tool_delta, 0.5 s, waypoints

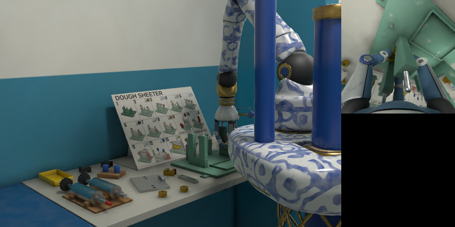R 206 342 1445, -1 100 0, -74 0 -67, 19, tips 0 -26 149, 10 9 149, -10 9 149. Base. Camera 407, 0 15 99, 100 3 0

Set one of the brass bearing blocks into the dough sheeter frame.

R500498500501501499519t500490499i510503499m490503499
